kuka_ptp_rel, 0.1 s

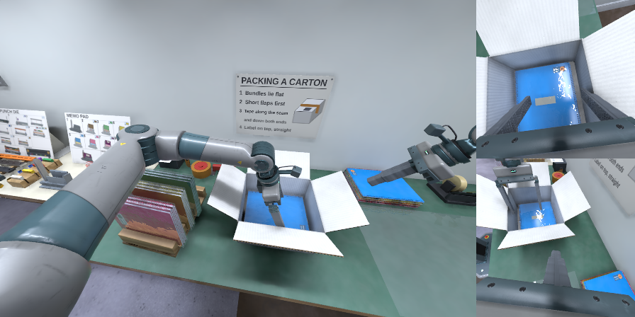R joints 50 56 -21 97 -85 98 -38, 615 -372 241, 20 54 -82, 94 -34 0, 0. L joints 88 18 -95 107 -97 66 0, 543 -82 119, 5 -34 -94, -100 0 -6, 127. Torso joints 697. Base. Camera 143 11 637, 79 13 -60, 16 -99 0

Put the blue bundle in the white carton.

R: PTP_REL {A1 0.02, A2 -0.03, A3 -0.03, A4 -0.07, A5 -0.03, A6 0.01, A7 -0.03}
L: GRIP(128.0)
